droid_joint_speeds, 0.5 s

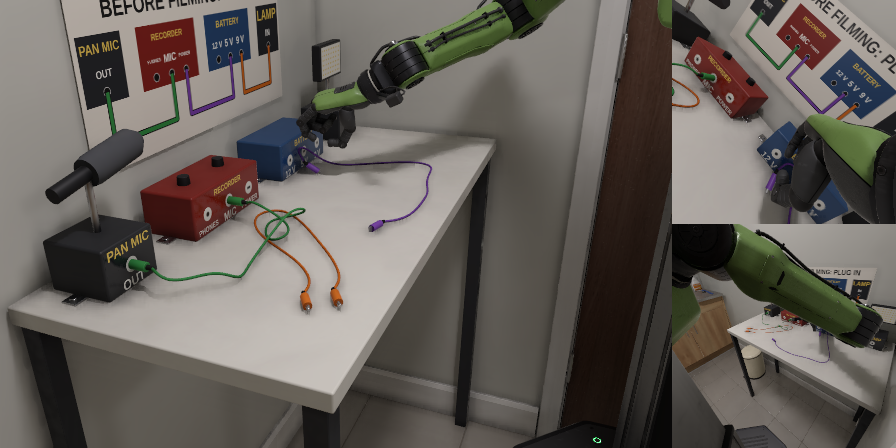R joints -20 58 105 -50 65, 439 -509 69, 19 -28 -94, 84 -45 30, 11, tips 17 29 107, 18 65 108, 7 44 74, -10 40 66. Torso joints 786. Base. Camera 858 570 419, -35 -84 -41, -92 39 -2

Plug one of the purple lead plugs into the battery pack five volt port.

[0.20, -0.18, 0.01, -0.72, 0.74, 0.89, 0.000, 0.000, 0.000, 0.000, 0.000, 0.000, 0.000, 0.000, 0.000, 0.000, 0.000, 0.000, 0.000, 0.000, 0.000, 0.000]
